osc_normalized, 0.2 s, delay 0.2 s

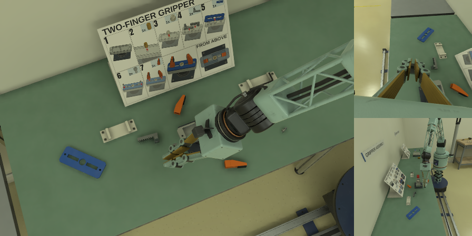R 867 482 127, 46 44 -77, 64 -77 -7, 11. Base. Camera 680 740 1244, 20 -31 -93, -85 -52 -1

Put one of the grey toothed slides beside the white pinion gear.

[0.001, -0.066, 0.072, -0.012, 0.052, -0.190, 1.00, 0.000, 0.000, 0.000]
